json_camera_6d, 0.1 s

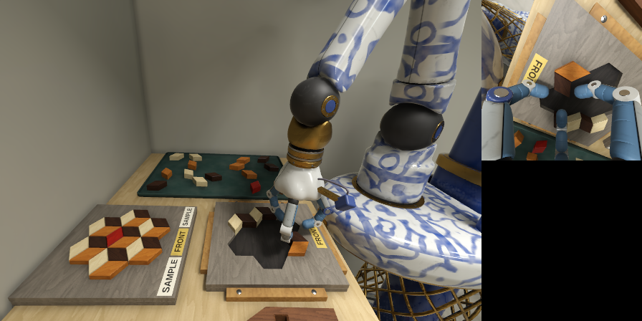R 103 137 443, -5 91 41, -100 -1 -10, 43, tips 0 -30 133, 25 15 133, -25 14 132. Base. Camera 338, 5 -91 -41
{"arm": {"position": [0.103, 0.137, 0.443], "rotation": [0.086, 0.412, -0.907, -0.995, -0.009, -0.099], "gripper": 0.043, "thumb": [0.000, -0.030, 0.133], "index": [0.025, 0.015, 0.133], "middle": [-0.025, 0.014, 0.132]}, "base": [0.000, 0.000, 0.000]}

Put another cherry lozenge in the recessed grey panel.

{"arm": {"position": [0.103, 0.114, 0.460], "rotation": [0.121, 0.413, -0.903, -0.991, 0.006, -0.130], "gripper": 0.043, "thumb": [0.000, -0.031, 0.133], "index": [0.025, 0.015, 0.132], "middle": [-0.025, 0.015, 0.133]}, "base": [0.000, 0.000, 0.000]}
